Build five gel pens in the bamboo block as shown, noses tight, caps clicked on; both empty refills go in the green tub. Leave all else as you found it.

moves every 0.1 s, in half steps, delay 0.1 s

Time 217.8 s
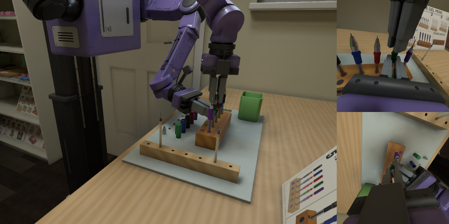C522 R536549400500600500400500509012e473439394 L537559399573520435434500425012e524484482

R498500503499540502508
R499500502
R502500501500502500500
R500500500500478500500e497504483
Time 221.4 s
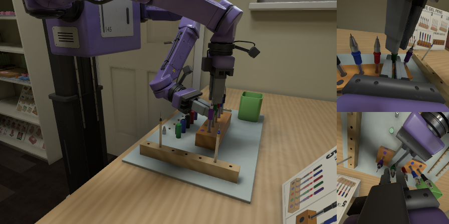C522 R536549401500600499490501600020e466475359 L537559399573521435434500425012e525484482

hold
R500500500
R500500500500504500500
R500500500500540500500
R500500500500586500500e502482504
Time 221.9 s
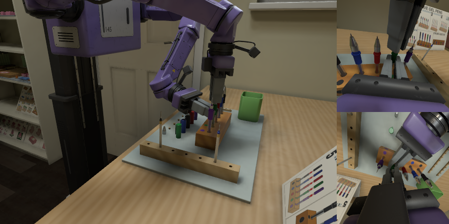C522 R536549400500600500492500600011e466475359 L537559399573520435434500425012e525484482

R500500500500622500500
R500500500500634500500
R500500500500636500500e504464512
R500500500500636500500
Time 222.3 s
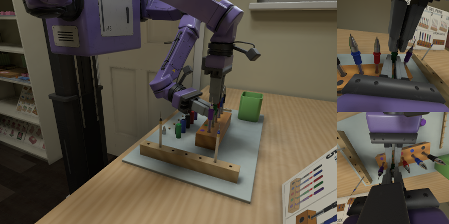C522 R536549401500600500559500581011e466471360 L537559399573521435434500425012e524484482

R500500500499636502500e504468515
R500500500499632502500
R500500500499608502500
R498500499500578500500
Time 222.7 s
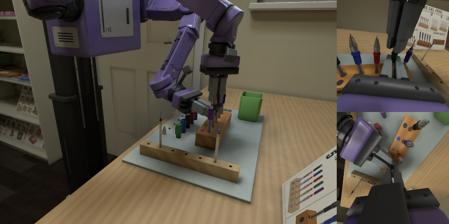C522 R536549401500600501599500511011e467465363 L537559399573521435434500425012e525484482

R498500499500554500500e503488507
R498500499499546502500
R498500499499544502500
R500500500499548502500
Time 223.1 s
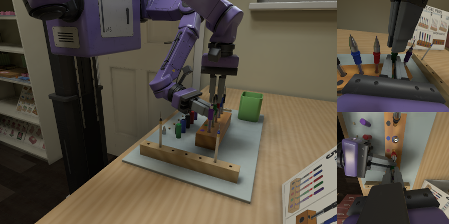C522 R536549401500600501597500475011e468461365 L537559399573521435434500425012e524484482

R499500502500572500500e504480512
R497500500499602502500
R497500500500626500500e504464525
R497500500499634502500
